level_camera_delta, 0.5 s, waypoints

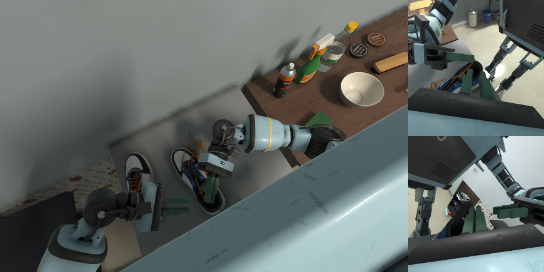R -51 587 17, -22 -1 -98, -64 -76 15, 2. L -117 564 -2, 81 59 1, -16 23 -96, 16. Base. Camera 744, -11 94 33, 99 11 0

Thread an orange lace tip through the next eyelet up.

R500500500500500500498 L506510513535538456500 B500500500
